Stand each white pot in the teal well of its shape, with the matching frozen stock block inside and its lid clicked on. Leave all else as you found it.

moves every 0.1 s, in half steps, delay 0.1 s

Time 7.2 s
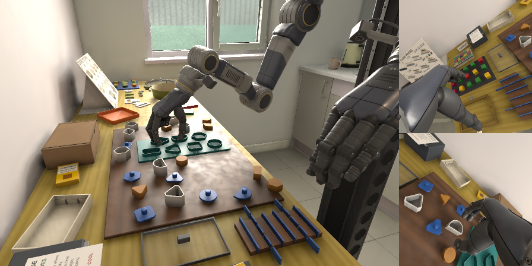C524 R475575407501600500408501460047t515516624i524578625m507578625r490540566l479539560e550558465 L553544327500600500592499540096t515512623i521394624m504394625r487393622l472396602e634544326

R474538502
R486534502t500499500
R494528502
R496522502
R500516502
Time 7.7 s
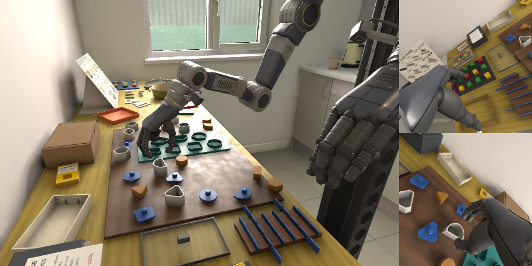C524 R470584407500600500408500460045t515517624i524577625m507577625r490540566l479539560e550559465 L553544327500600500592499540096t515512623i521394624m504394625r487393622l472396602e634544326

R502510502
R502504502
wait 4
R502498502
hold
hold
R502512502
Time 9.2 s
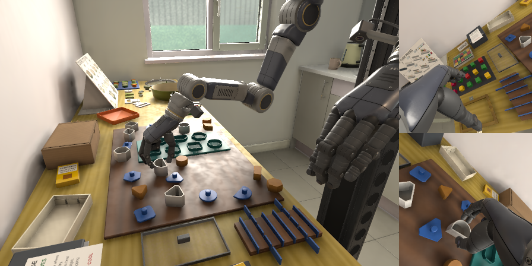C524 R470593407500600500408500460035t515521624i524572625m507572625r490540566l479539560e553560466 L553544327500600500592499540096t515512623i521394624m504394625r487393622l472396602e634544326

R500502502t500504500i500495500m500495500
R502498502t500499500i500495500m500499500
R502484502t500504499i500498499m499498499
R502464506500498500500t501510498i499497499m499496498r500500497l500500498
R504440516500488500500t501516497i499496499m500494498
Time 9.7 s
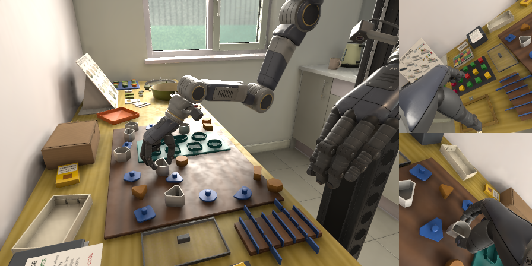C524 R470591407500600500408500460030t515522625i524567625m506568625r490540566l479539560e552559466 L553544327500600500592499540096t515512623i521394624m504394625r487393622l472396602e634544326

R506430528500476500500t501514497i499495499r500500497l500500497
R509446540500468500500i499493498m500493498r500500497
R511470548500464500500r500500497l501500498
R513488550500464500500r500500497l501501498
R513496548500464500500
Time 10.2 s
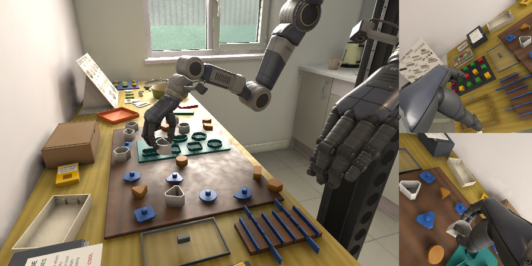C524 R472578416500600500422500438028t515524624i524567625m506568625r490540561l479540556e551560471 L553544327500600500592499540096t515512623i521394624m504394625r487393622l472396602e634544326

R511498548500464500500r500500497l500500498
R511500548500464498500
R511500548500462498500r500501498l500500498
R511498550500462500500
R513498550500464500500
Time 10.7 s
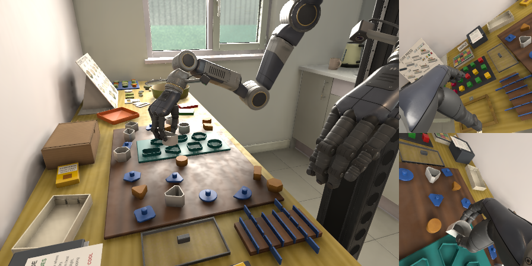C524 R474578429500600500448500415028t515524624i524567625m506567625r491540558l479540553e551560476 L553544327500600500592499540096t515512623i521394624m504394625r487393622l472396602e634544326

R513500548500464500500t500513497r499501499l500501499
R511500548500464500500
R511500548500464500500
R513498548500464500500r500501499l500501499
R513498548500464498500
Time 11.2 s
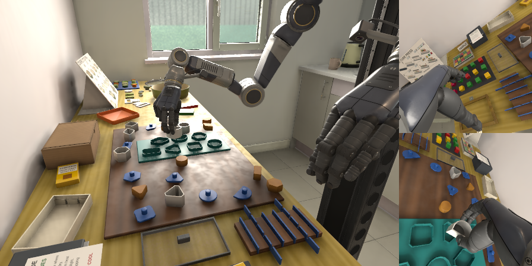C524 R477578442499600500479500402028t515524624i524567625m506567625r490541557l478541552e547558481 L553544327500600500592499540096t515512623i521394624m504394625r487393622l472396602e634544326

R511500548500464498500
R511502548500464500500
R513516548500464500500
R513530546500466500500
R508532536502470500500
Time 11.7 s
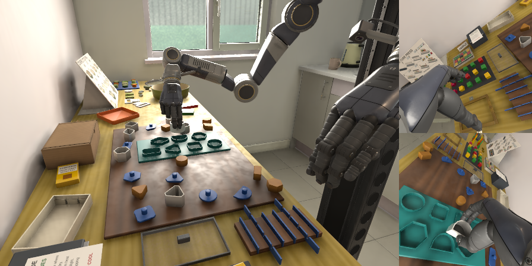C524 R480581455500600499514499401028t515524624i524567625m506567625r490542556l478542551e544555486 L553544327500600500592499540096t515512623i521394624m504394625r487393622l472396602e634544326

R506526524502476500500
R504516512500488500500
hold
hold
hold
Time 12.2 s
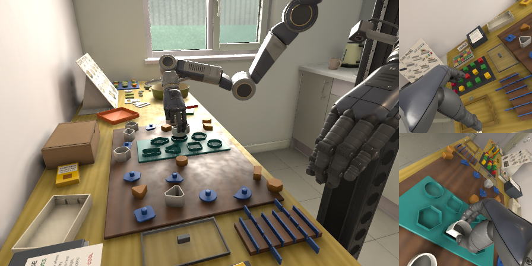C524 R481586459500600500527500404028t515524624i524567625m506567625r490542556l478542551e543554488 L553544327500600500592499540096t515512623i521394624m504394625r487393622l472396602e634544326

hold
R502510500
R500522498t501510498i499495499m500495499r500501500
R500524498t500503500i500498500m500498500
R502520500t500499500i500501500m500501500r500499500
R502514500t500498500i500502500m500502500r500499500
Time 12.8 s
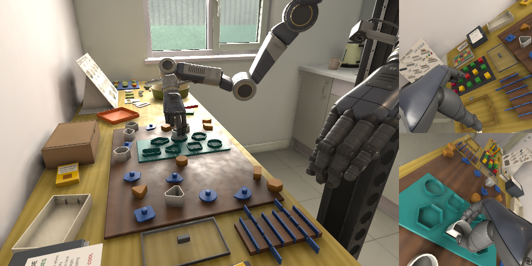C524 R480590459500600500527500404030t515523625i524568625m506568626r490543556l478542551e543554487 L553544327500600500592499540096t515512623i521394624m504394625r487393622l472396602e634544326

Rt500497500i500504500m500503500
Rt500496500i500504500m500504500
R502496502t500495500i500506500m500507500r500499502l500498504
R502480502t500497500r500499506l500499503
R502462496l501498506
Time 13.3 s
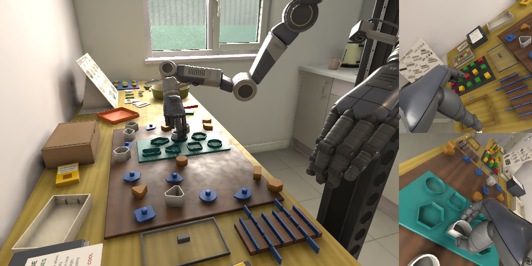C524 R481591459500600500527500404042t515518625i524574625m506575626r490541557l478541553e543554487 L553544327500600500592499540096t515512623i521394624m504394625r487393622l472396602e634544326

R504450476500504500500l500500503
R503448450500508500500t500497500i500503500m500503500r500500502l500500503
R505466420500510500500t500495500i500506500m500505500r500500502l500500502e494500480
R507486400500512500500
R509498392500514500500r500500502
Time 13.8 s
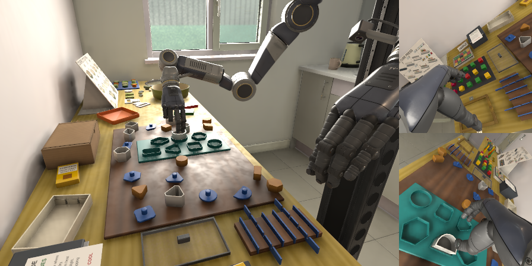C524 R481580445500600500521500402051t515514625i524580625m506580626r490541563l478540558e542554483 L553544327500600500592499540096t515512623i521394624m504394625r487393622l472396602e634544326

R509500390500514500500r500500502l501500501
R509498390500514500500
R507498392498514502500r500500501l500499501
R507500392498514502500
R507500392498514500500
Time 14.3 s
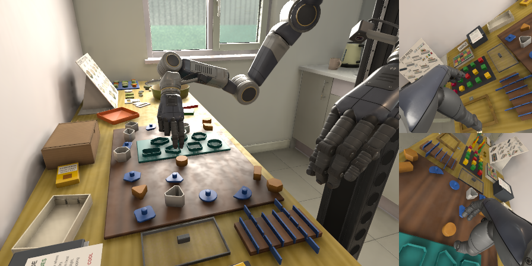C524 R483580415500600500508500400054t515512625i524582625m506582626r490540565l479539559e541554472 L553544327500600500592499540096t515512623i521394624m504394625r487393622l472396602e634544326

R507498392500514500500
R507500392500514502500
R507508394498514502500
R507518398498512502500
R505526420498510502500
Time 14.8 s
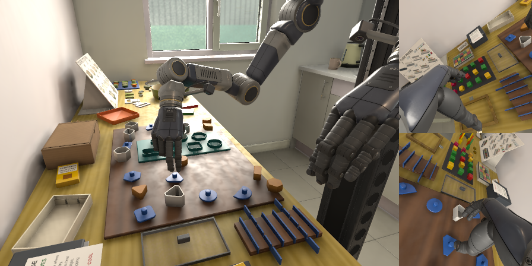C524 R484582385500600500495500400054t515512625i524582625m506582626r490540566l478539560e538549459 L553544327500600500592499540096t515512623i521394624m504394625r487393622l472396602e634544326

R503528446500508500500
R502518476500506500500
R500504494
hold
hold
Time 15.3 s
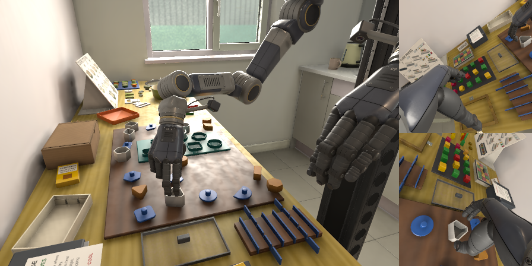C524 R485586374500600501490501401054t515512625i524582625m506582626r490540566l478539560e538548454 L553544327500600500592499540096t515512623i521394624m504394625r487393622l472396602e634544326

hold
hold
R500514504
R498526504t500504500i500496500m500495500
R500530504t500505500i500495500
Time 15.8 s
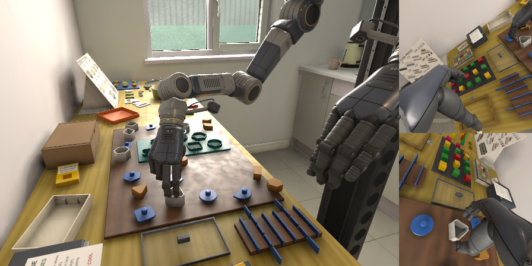C524 R484589374500600500490500401053t515513625i524581625m506581626r490540566l478539560e538548454 L553544327500600500592499540096t515512623i521394624m504394625r487393622l472396602e634544326

R500524502i500495500m500494500
R502518502t500504500i500495500m500494500
R502508502t500504500i500495500m500494500
Rt500504500i500495500m500494500
R500498504t500499500i500498500m500500499
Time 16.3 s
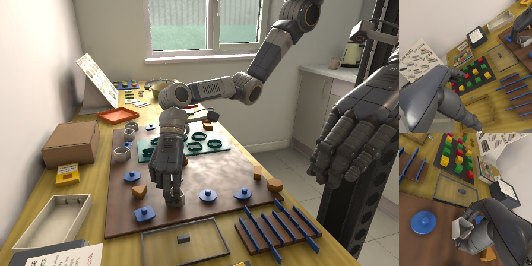C524 R484593374500600500490500401041t515517625i524573626m506573626r490540566l478539560e539548454 L553544327500600500592499540096t515512623i521394624m504394625r487393622l472396602e634544326

R500484506t501506499m500497499
R500464510t501512498i499497499m500495498r500500498l501501498
R498438532498502500500t501515497i499494499m500493498r500500497
R495424560500504500500l501501497
R491438588500506500500i500493499m500492498r500500497
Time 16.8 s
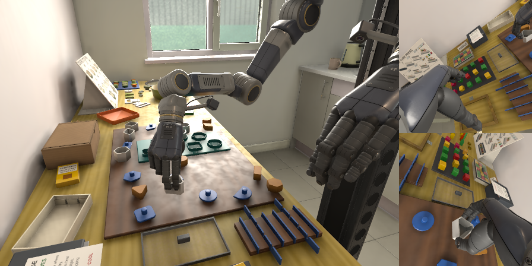C524 R484582381500600500488500401039t515519624i523573626m507573625r490540563l479540557e538549458 L553544327500600501592499540096t515512623i521394624m504394625r487393622l472396602e634544326

R489458602500506500500r500500497l500500498
R489480608500506500500l500500498
R489492608500506500500t500514498m499492498r500500497l500500498
R489500608502506498500
R489500606502506498500r500501497l500501498
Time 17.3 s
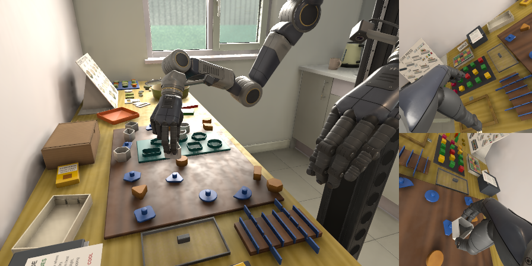C524 R480576409500600500482500402039t515518624i524572626m506572626r491540559l479540554e543555470 L553544327500600501592499540096t515512623i521394624m504394625r487393622l472396602e634544326

R489502606500506500500
R489508604500506500500
R489524598500506500500t501514498r499501499l500501498
R491540588502506500500
R495542558
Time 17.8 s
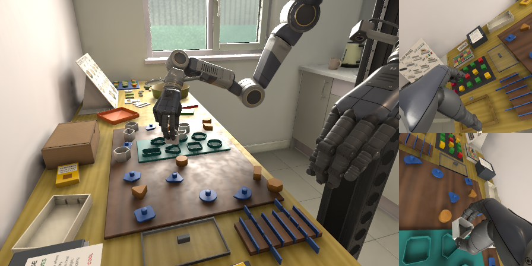C524 R477582436500600500476500403039t515518624i524572626m506572626r490542557l478542551e549559478 L553544327500600500592499540096t515512623i521394624m504394625r487393622l472396602e634544326

R498532528r500501499
R500516508500500500500
R502504502
hold
hold
R500510498
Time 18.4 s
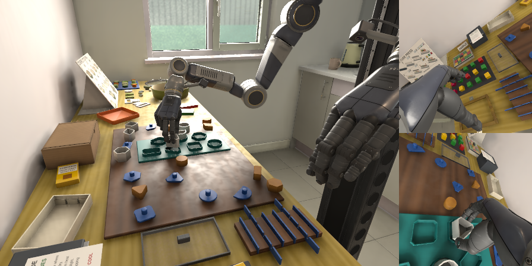C524 R477586439500600500476500403039t515518625i524572626m506572626r490543556l478542551e551560479 L553544327500600500592499540096t515512623i521394624m504394625r487393622l472396602e634544326

R500520496t501511498i499495499m500495498
R502524498t500504500i500498500m500498500
R502520500t500499500i500501500m500501500
R502512500t500498500i500502500m500502500
R502506500t500497500i500504500m500503500
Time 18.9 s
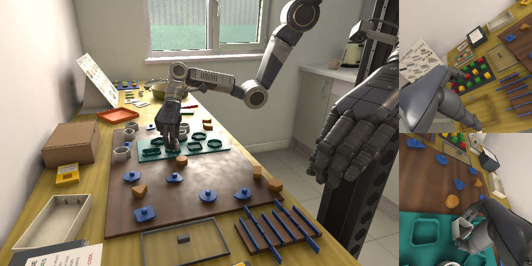C524 R477591439500600500476500403042t515517625i524573626m506573626r490543556l478542551e552560479 L553544327500600500592499540096t515512623i521394624m504394625r487393622l472396602e634544326

Rt500496500i500505500m500504500
R500496502t500495500i500507500m500507500r500500503l500498504
R500482502t500497500r500499504l500499503
R498466500r500498507l501498506
R484452496500508500500r500499504l500500503
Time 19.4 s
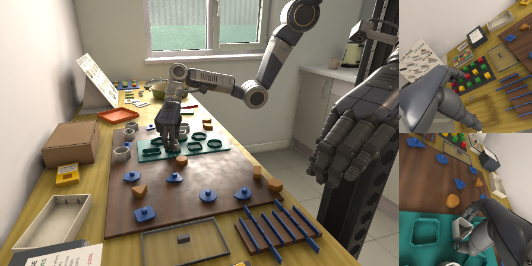C524 R477589438500600500476500403054t514512625i524581626m506581626r490542559l478540554e551560479 L553544327500600500592499540096t515512623i521394624m504394625r487393622l472396602e634544326

R464450490500518500500t501499500i500502500m500502500r500501503l500500503e464480502
R436468485500528500500r500500502l500500502
R414488479500534500500r500500502
R406498475500536500500
R404500475500536500500r500499501l501500501
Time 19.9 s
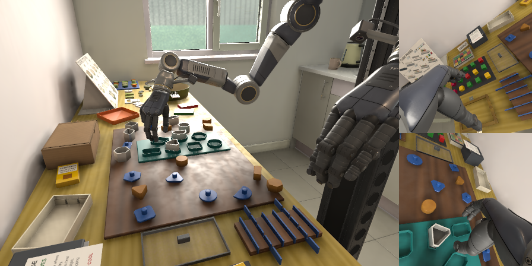C524 R461581434500600500455500411057t515511625i524583626m506583626r490541564l478540558e538552477 L553544327500600500592500540096t515512623i521394624m504394625r487393622l472396602e634544326

R404506475500536502500r500499501
R410514477500536502500r500499501
R430522481500532502500l500499501
R452524489500524504500
R478516494500512504500
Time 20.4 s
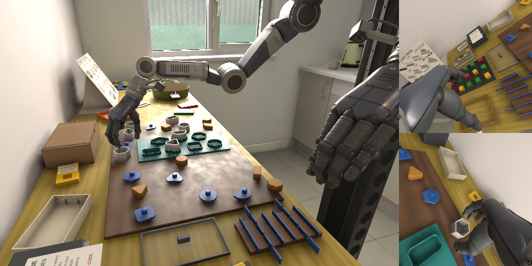C524 R438585428501600500430501429057t515511625i524583626m506583626r490540566l479539560e527541470 L553544327500600500592499540096t515512623i521394624m504394625r487393622l472396602e634544326

R496504500500504502500
R502500502
hold
R502502502
R500514502
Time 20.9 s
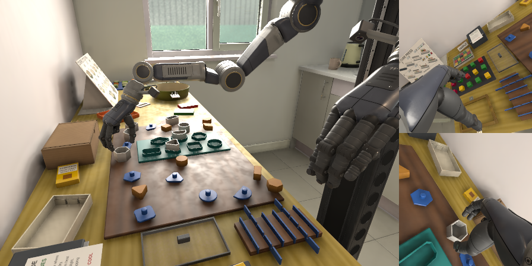C524 R436587428500600500427500431057t515511625i524583626m506583626r490540566l479539560e527541469 L553544327500600500592500540096t515512623i521394624m504394625r487393622l472396602e634544326

R498526502t500504500i500496500m500495500
R498528502i500495500
R500524502t500504500i500495500m500494500
R502516502t500504500i500495500m500494500
R502508502t500504500i500494500m500494500
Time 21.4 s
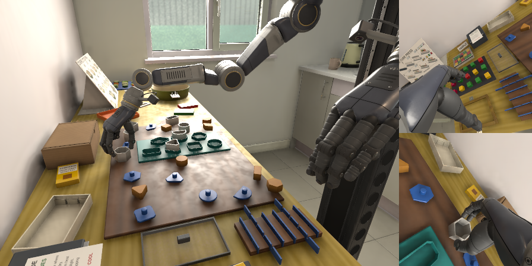C524 R435593428500600500427500431048t515515625i524578626m506577626r490540566l479539560e526540469 L553544327500600500592499540096t515512623i521394624m504394625r487393622l472396602e634544326

Rt500504500i500494500m500494500
R504498502t500499500i500494500m500500499
R504482502500502500500t500505499i499498499m500498499l500500499
R508462506500504500500t500511498i499497499m500496498r500501498l501500498
R524442516500512500500t501516498i499496499m500493499r500500497l501500497
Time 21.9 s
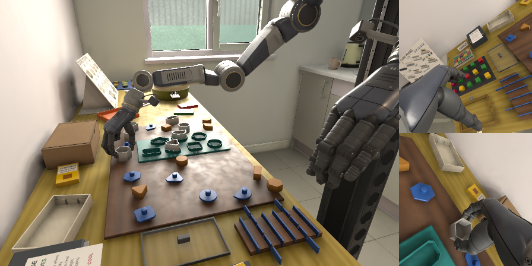C524 R435591428500600500427500432043t515515625i524573625m506574625r490540566l478539560e527541469 L553544327500600500592499540096t515512623i521394624m504394625r487393622l472396602e634544326

R546430525500522500500t501514498i500494499m500493498r500500497
R566438535500530500500i500493499m500492498r500500497l501500497
R581456545500536500500r500500497
R587476549500538498500i499493499r500500497l501501497
R589490551500538498500
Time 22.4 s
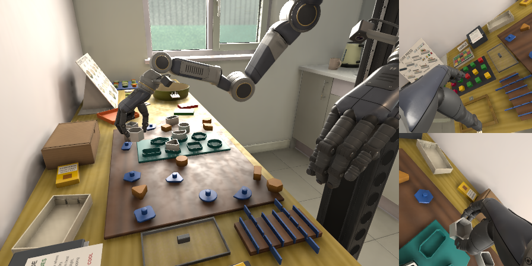C524 R451577437499600500412499452041t515517624i524573625m507573625r490540561l480539555e543555474 L553544327500600500592499540096t515512623i521394624m504394625r487393622l472396602e634544326

R589498551500536498500r500500497l500500498
R589500551500536498500l500500498
R589500551500538498500
R589502551500538498500t501514498r499501499l500501499
R591502551502538498500
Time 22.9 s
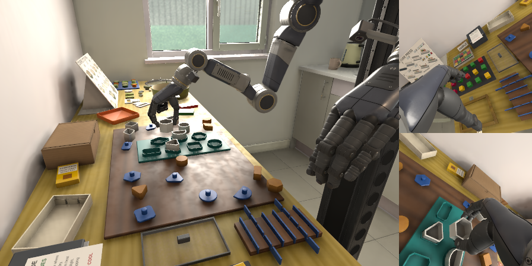C524 R474576450500600500401500486041t515517624i524573625m507573625r491540558l479540552e566565476 L553544327500600500592499540096t515512623i521394624m504394625r487393622l472396602e634544326

R589504551502538500500
R585520549500536500500r500501499l500501499
R581540545500536498500
R558544533500528498500
R530536520502516498500r500502499l500501500
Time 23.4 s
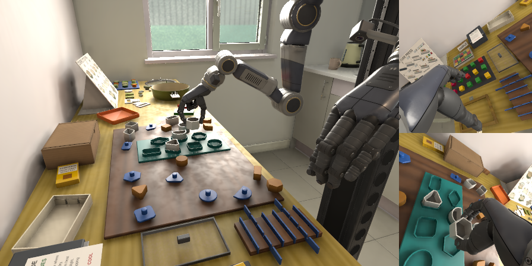C524 R497582463500600500402500520041t515517624i524573625m507573625r490541556l478541551e591567477 L553544327500600500592499540096t515512623i521394624m504394625r487393622l472396602e634544326

R512524508
R504510502500502500500
hold
hold
R500510504500498500500
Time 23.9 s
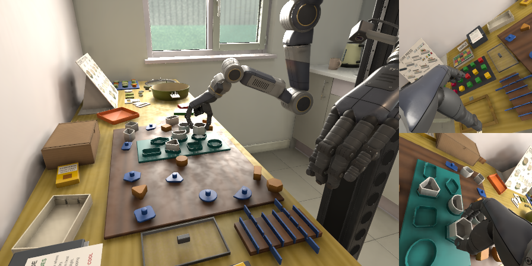C524 R499586464500600500403500525041t515517624i524573625m507573625r490543556l478542551e594567478 L553544327500600500592499540096t515512623i521394624m504394625r487393622l472396602e634544326

R496520506500496500500t501510498i500495499m499494498
R498524504t500503500i500498500m500498500
R500522502t500499500i500501500m500501500
R500514502t500498500i500503500m500503500
R502506502t500498500i500504500m500504500
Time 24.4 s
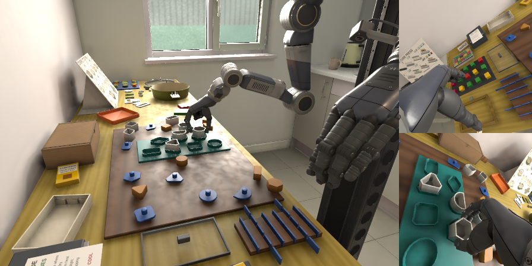C524 R498591465500600500403500523044t515515625i524574626m507574626r490543556l478542551e596566478 L553544327500600500592499540096t515512623i521394624m504394625r487393622l472396602e634544326

Rt500496500i500504500m500504500
R502496500t500496500i500507500m500507500r500498504l501498502
R500480500r500499504l500499503
R498462506500502500500r500498507l501498506
R486452522500512500500r500500504
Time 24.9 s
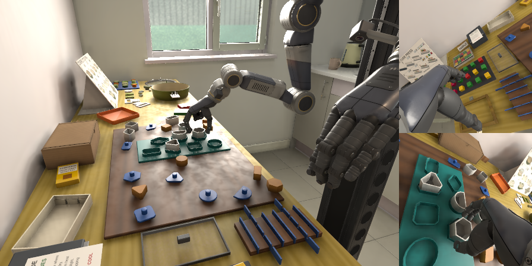C524 R498589464500600500403500523057t515511625i524582626m507582625r490542559l478541554e594567477 L553544327500600500592499540096t515512623i521394624m504394625r487393622l472396602e634544326

R471450544500522500500t500506500i500496500m500495500r500499506l501499505
R451468567500532500500i500495500
R439490585500538500500i500495500m500495500l500500502
R435500591500538500500t499500500i500499500m500499500
R435500593500538500500t500504499i499498499m500497499r500500499l500500499
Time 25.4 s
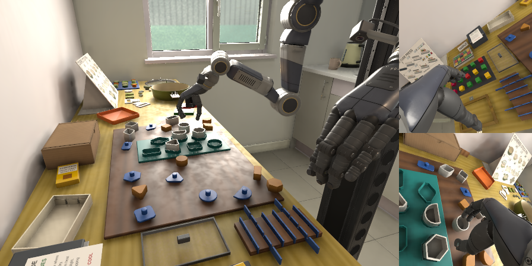C524 R486581480500600500412500548047t515516625i524578626m507577625r490540566l479539560e576567476 L553544327500600500592499540096t515512623i521394624m504394625r487393622l472396602e634544326

R435506593500538500500t500502500i500497500m500498500r499500500l500499500
R439516587500538502500t500503500m500498500l500500499
R451524569502532502500t500507499i500495500m500496499r500500498l500500499e450486515
R467526548502524500500t499500500i500499500m500499500r501500500l500500501
R484516526500514502500t500498500i500501500m500501500l500500501
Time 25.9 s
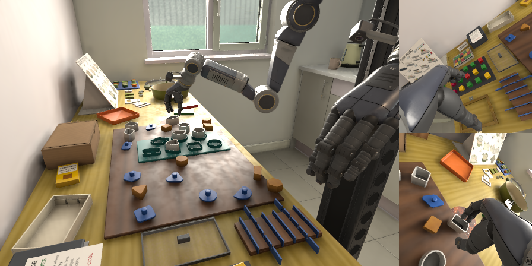C524 R470585502501600500432501574037t515522624i524573625m506574625r490540565l479539559e560563479 L553544327500600500592499540096t515512623i521394624m504394625r487393622l472396602e634544326

R498506508500506502500i500502500r500500501
hold
hold
hold
hold
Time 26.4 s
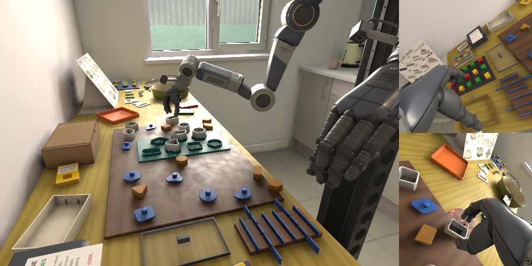C524 R469587504500600500436500577042t515518624i524575625m507575625r490540566l478539560e560563479 L553544327500600500592499540096t515512623i521394624m504394625r487393622l472396602e634544326

R500500500
R500500498
hold
R502498500
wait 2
R500512504
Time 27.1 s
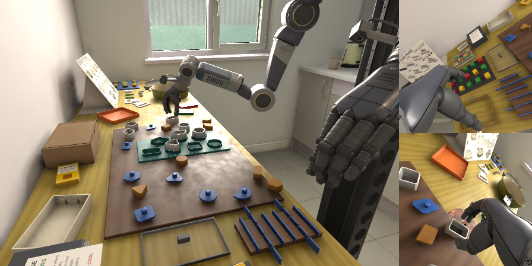C524 R469587504500600500436500577042t515518624i524575625m507575625r490540566l478539560e560563479 L553544327500600500592499540096t515512623i521394624m504394625r487393622l472396602e634544326

R500526504t500504500i500496500m500496500
R500530504t500505500i500495500
R502524502t500505500i500495500m500496500
R502518502t500504500i500495500m500496500
R502508500t500503500i500495500m500496500
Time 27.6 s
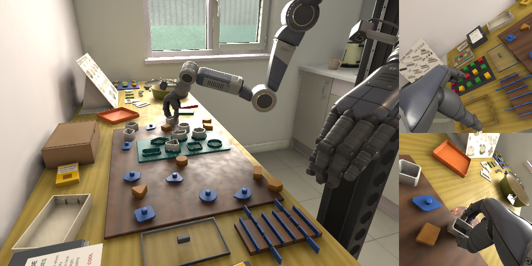C524 R468593504500600500436500577031t515524624i524569625m506570625r490540566l478539560e561564479 L553544327500600500592499540096t515512623i521394624m504394625r487393622l472396602e634544326

R502502500t500503500i500495500m500496500
R502498500t500501500i500499500m500496500
R502484500t500499500i500501500m500495500
R500466496t500503500i500498500m500499500
R498444474500504500500t500510498i499495499m500498499r500500498l501500498
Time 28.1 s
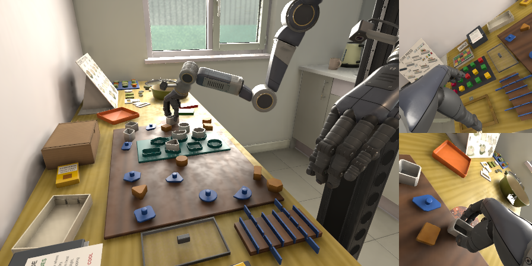C524 R468590504500600500436500577028t515523625i524567626m507566626r490540566l478539560e561564479 L553544327500600500592499540096t515512623i521394624m504394625r487393622l472396602e634544326

R495428450500510500500t501515497i499493498m500497498r500500497
R489434424500514500500i499493498m499495498r500500497l501500497
R487454408500516500500t501513497i499492498m499493498r500500497
R487476402500516500500r500500497l501500497
R487492400500516500500m500494498r500500497
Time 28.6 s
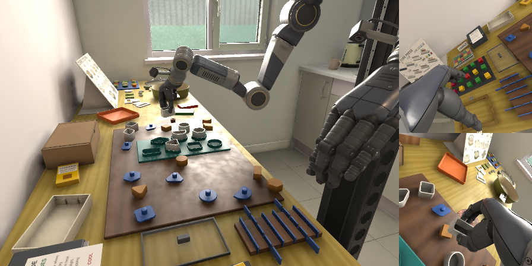C524 R465576483500600500446500584025t515526624i524565625m506566625r490540562l479539556e550559473 L553544327500600500592499540096t515512623i521394624m504394625r487393622l472396602e634544326

R487498402500516498500r500500497l500500498
R489498402500516498500r500501497l500500498
R489498402498516500500
R487500402498516500500r500501498l500501498
R487504402500516500500
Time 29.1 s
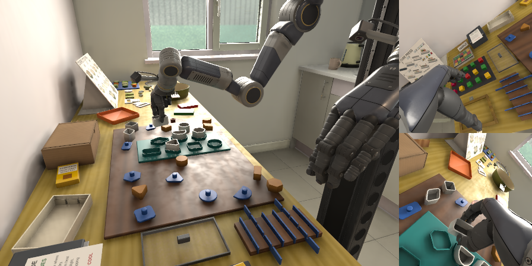C524 R462576456500600500460500592025t515526624i524565625m506566625r491541558l479539553e540552461 L553544327500600500592500540096t515512623i521394624m504394625r487393622l472396602e634544326

R487508404500514500500
R489526410498514500500r499501499l500501499
R491540422498514500500
R495540452498510500500
R498528480500506502500r500502499l500501499
